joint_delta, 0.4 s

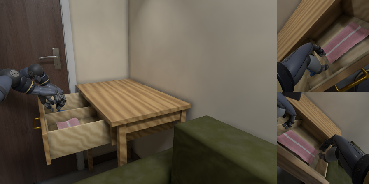R joints 18 32 -50 129 -1 -77 48, 450 -76 835, 23 6 -97, 94 23 24, 9, tips 15 35 124, 24 59 125, 6 60 125, -9 40 66, -21 39 59. L joints 18 28 -40 117 14 -89 43, 453 131 773, -15 1 -99, -99 4 15, 35, tips 15 -22 124, 24 -72 126, 6 -72 125, -10 -40 66, -22 -39 60. Torso joints 671. Base. Camera 469 -963 1144, 40 87 -28, 91 -42 0

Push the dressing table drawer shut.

R275553478544055750680491t500503500i500497500m500497500r500500500l500499500 L548495523516521463485501t500500500i500500500m500500500r500500500l500500500 B500500500
